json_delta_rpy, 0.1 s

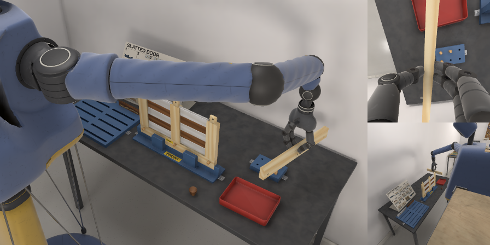R 744 -746 190, -5 -2 -100, 22 97 -3, 16, tips 0 -20 176, 15 18 178, -15 18 178. Base. Camera -508 -1116 1331, 61 46 -64, 60 -80 0

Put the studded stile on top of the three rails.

{"arm": {"position": {"x": -9.5, "y": 18.6, "z": 19.0}, "rotation": {"roll": -0.5, "pitch": 0.8, "yaw": -2.8}, "grip": 0.01}}
